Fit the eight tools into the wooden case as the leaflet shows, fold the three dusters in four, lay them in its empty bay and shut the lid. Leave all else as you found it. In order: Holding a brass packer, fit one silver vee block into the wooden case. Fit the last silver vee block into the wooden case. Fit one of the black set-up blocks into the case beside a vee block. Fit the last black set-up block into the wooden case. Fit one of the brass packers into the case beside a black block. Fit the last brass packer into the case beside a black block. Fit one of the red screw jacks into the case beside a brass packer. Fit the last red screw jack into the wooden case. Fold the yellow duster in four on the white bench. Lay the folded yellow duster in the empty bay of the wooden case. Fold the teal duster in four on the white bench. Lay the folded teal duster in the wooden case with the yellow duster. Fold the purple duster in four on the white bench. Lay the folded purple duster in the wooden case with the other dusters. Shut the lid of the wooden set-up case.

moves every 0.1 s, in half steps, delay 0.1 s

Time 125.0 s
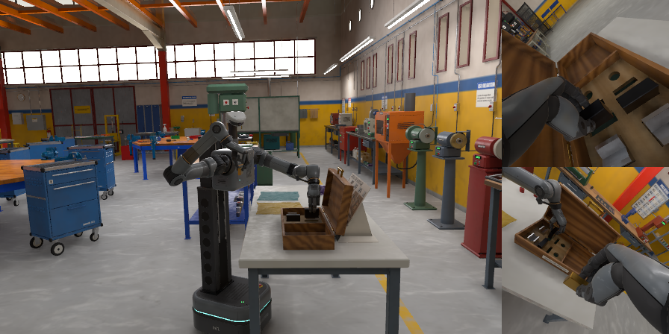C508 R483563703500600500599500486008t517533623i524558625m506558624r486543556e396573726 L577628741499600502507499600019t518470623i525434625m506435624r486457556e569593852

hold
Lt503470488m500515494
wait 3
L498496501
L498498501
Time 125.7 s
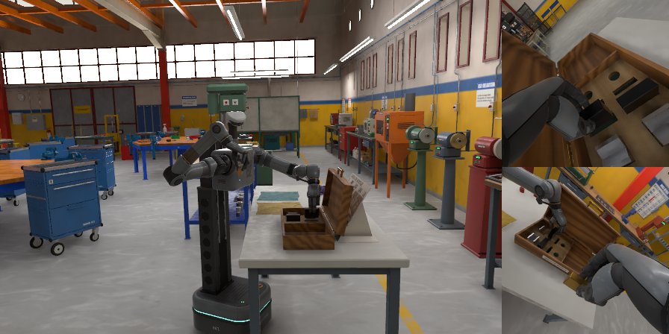C508 R483563703500600500599500486008t517533623i524558625m506558624r486543556e396573726 L577628741499600502507499600019t517470623i525435625m506435625r486457556e569593852

L500504503
L500508503
L500510503
L498508501
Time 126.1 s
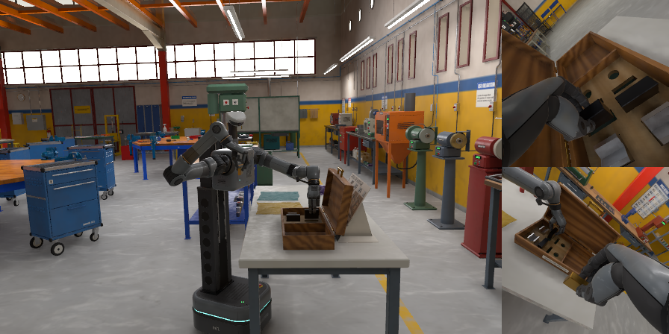C508 R483563703500600500599500486008t517533623i524558625m506558624r486543556e396573726 L577631741499600502507498600019t517470623i525435625m506435625r486457556e568595852

L498506501
hold
L498496501
hold
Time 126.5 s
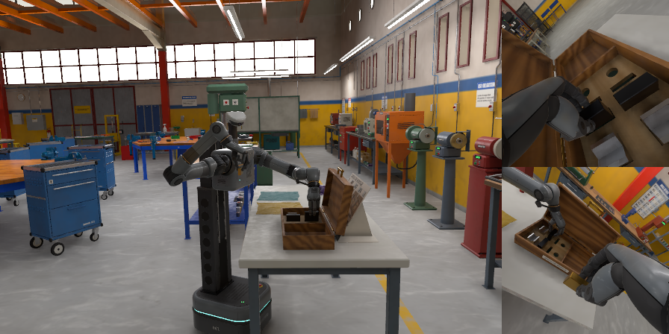C508 R483563703500600500599500486008t517533623i524558625m506558624r486543556e396573726 L577633741499600502507498600019t517470623i525435625m506435625r486457556e568595852

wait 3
L501496502
hold
L498498501
L498500501
L498500501
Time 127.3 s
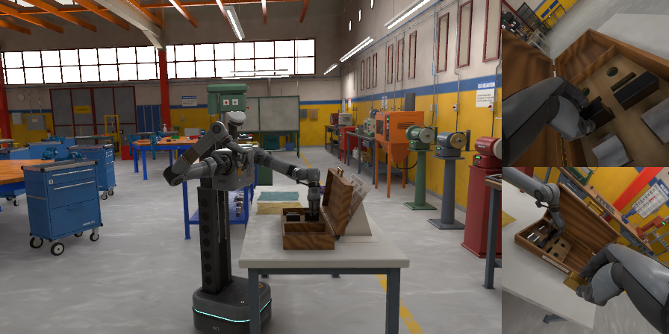C508 R483563703500600500599500486008t517533623i524558625m506558624r486543556e396573726 L577633741499600502507498600019t517470623i525435625m506435625r486457556e568595852

L498500501
hold
L498498501
hold
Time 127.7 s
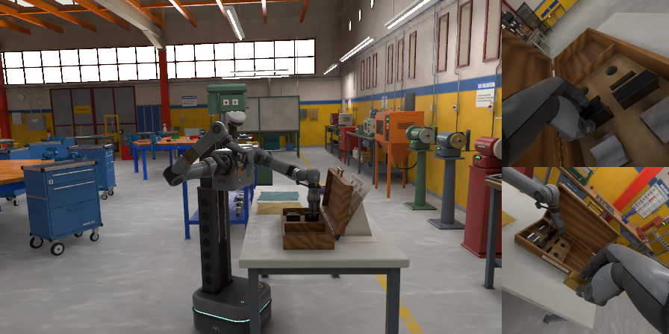C508 R483563703500600500599500486008t517533623i524558625m506558624r486543556e396573726 L577634741499600502507498600019t517470623i525435625m506435625r486457556e568596852

hold
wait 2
L498496501
L498500501
L500502503
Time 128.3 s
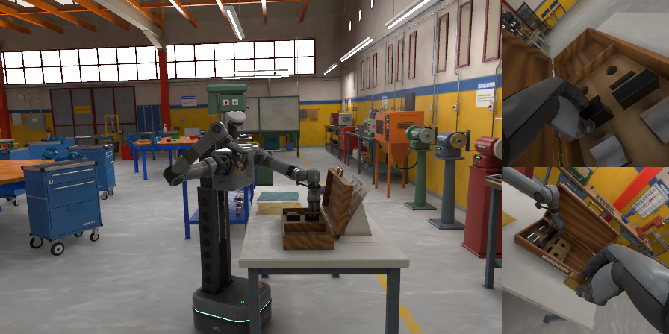C508 R483563703500600500599500486008t517533623i524558625m506558624r486543556e396573726 L577635741499600502507498600019t517470623i525435625m506435625r486457556e567596852

L500500503
L498500501
L498500501
hold
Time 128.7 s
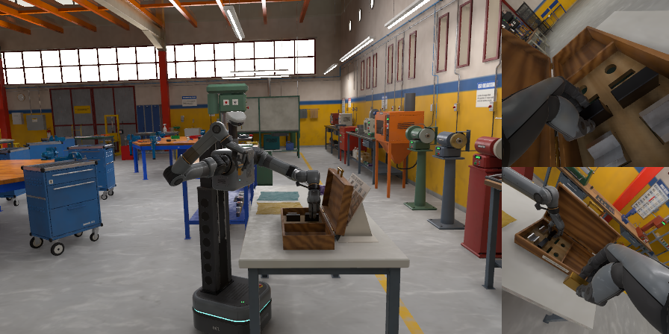C508 R483563703500600500599500486008t517533623i524558625m506558624r486543556e396573726 L577636741499600502507498600019t517470623i525435625m506435625r486457556e567597852

hold
L498500501t503477492i499514496m500512495
Lt501492498i500505499m500504499
Lt500501500i500499500m500499500
Lt500501500i500498500m500498500
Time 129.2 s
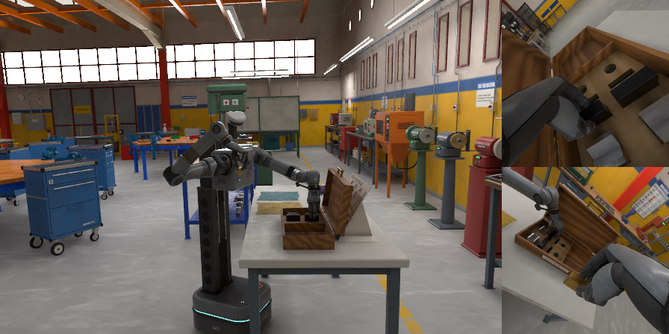C508 R483563704500600500599500486008t517533623i524558625m506558624r486543556e396573726 L577637741499600501507499600021t517472624i525434625m506434625r486457556e567597852

Lt500501500i500497500m500498500
Li500497500m500497500
Lt500502499i500497500m500496500
Rt503525490m500491496 Li500499500m500498500
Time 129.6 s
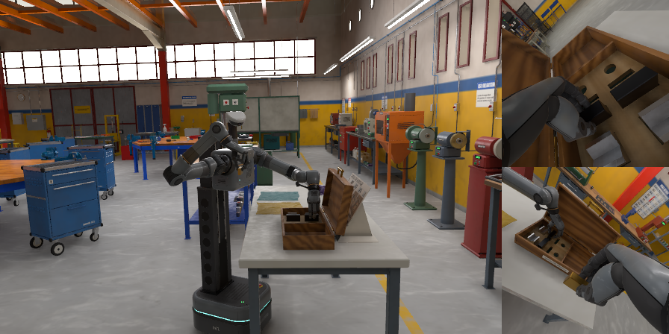C508 R483563704500600500599500486008t517533623i524558625m506558624r486543556e396573726 L577637741499600501507499600026t517474624i525431625m506432625r486457556e567597852

Lt501502499
Lt500502500r500501501
Lr500501505
Lt500500501r500503506
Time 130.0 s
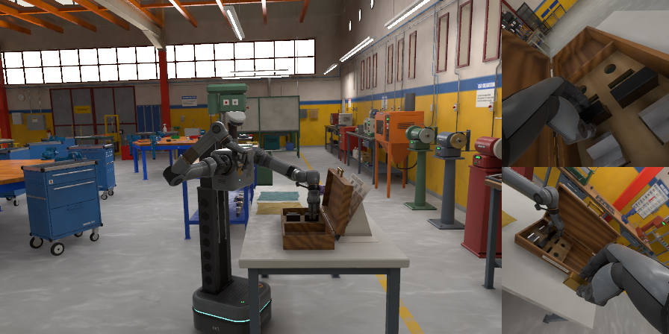C508 R483563703500600500599500486008t517533623i524558625m506558625r486543556e396573726 L577637741499600501507499600029t517476623i526431625m506430625r486457557e567597852

Lr500502507
Lr500501505
L501498502r500500504
hold
